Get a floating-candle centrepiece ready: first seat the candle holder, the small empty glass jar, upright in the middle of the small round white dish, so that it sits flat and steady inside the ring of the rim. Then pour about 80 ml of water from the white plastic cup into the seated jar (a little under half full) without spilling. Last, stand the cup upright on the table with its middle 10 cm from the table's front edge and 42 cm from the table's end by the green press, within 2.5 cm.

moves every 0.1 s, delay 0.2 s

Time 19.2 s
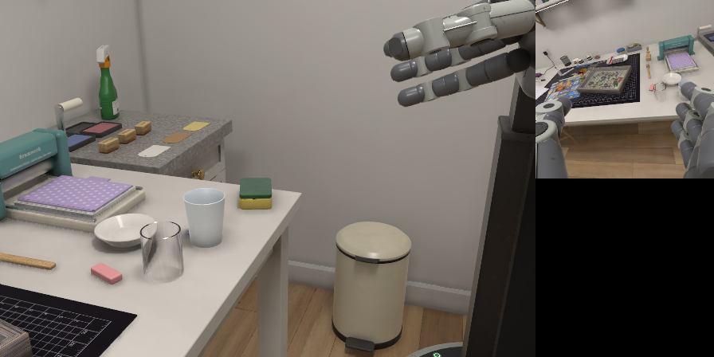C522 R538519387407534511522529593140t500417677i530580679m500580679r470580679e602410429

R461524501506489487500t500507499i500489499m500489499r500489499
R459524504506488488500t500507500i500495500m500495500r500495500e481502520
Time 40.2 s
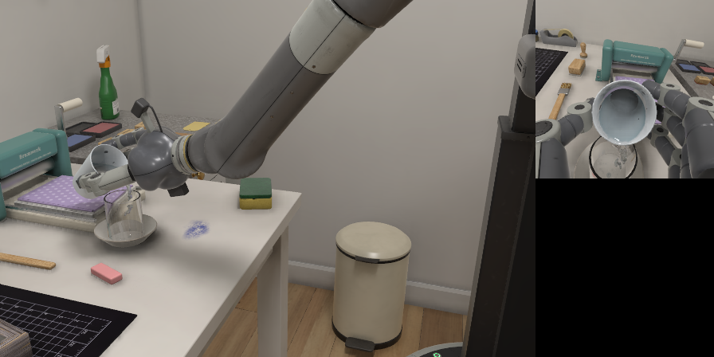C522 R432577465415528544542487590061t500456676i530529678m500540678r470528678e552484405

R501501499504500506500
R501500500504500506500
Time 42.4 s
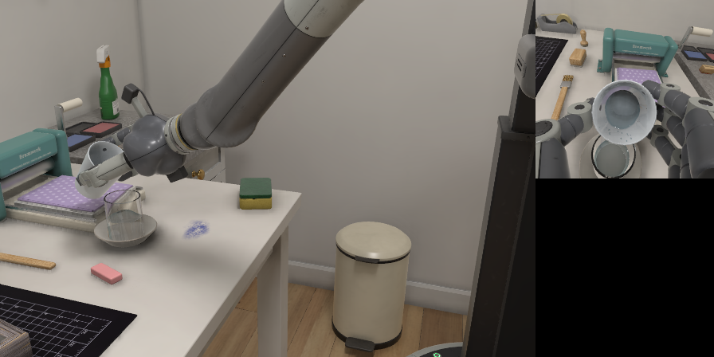C522 R432575465420544541540489591061t500456676i530529678m500540678r470528678e551475409

hold
hold
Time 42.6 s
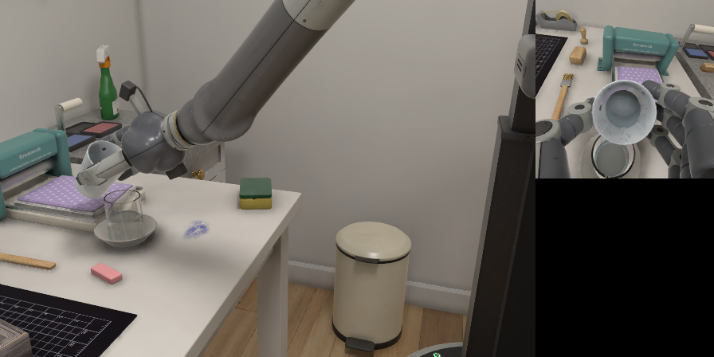C522 R432575465421545541540489591061t500456676i530529678m500540678r470528678e551474410

hold
hold
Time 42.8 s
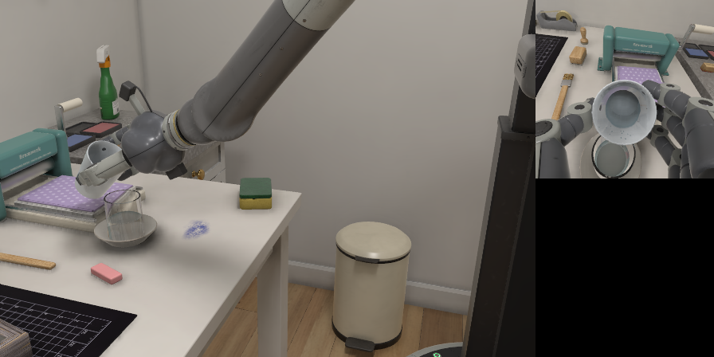C522 R432575465421545541540489591061t500456676i530529678m500540678r470528678e551473410

hold
R505492494499499497500
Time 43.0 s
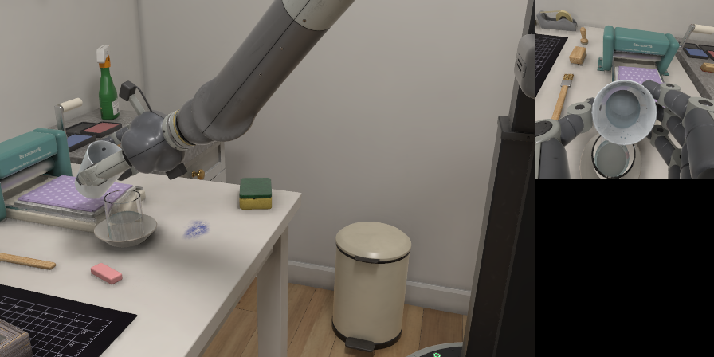C522 R432575465421545541540489591061t500456676i530529678m500540678r470528678e551473410

R509483488498497494500
R514478480497495492500
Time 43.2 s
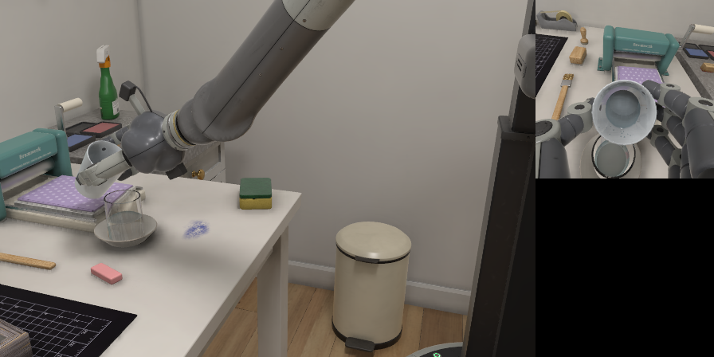C522 R432575465421546540540489591061t500456676i530529678m500540678r470528678e551473410

R519481476496494489500
R521488471495492487500
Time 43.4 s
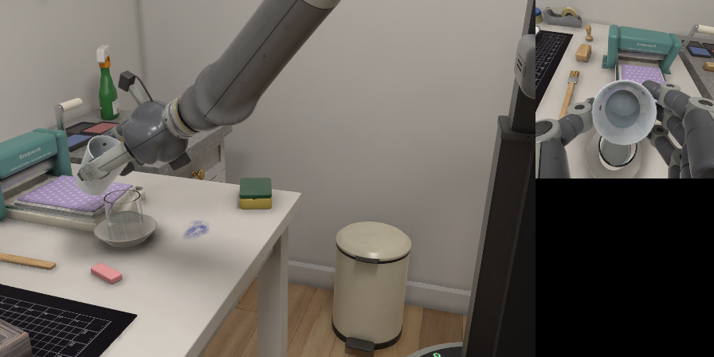C522 R435571461422551537537489592061t500456676i530529678m500540678r470528678e553467410

R523495468494491485500
R524503468494491484500
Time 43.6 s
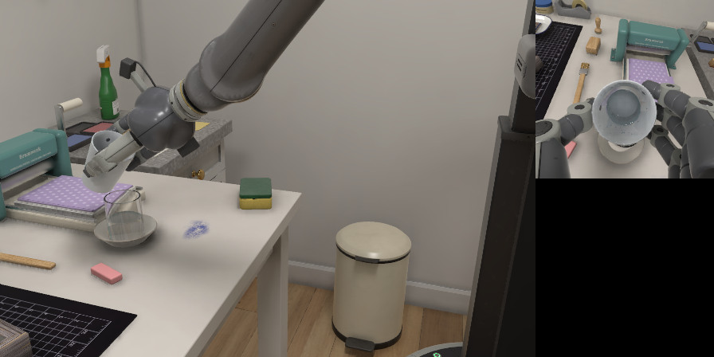C522 R439567455425558531531489594061t500456676i530529678m500540678r470528678e556458411

R524509466494491484500
R524516466494491484500
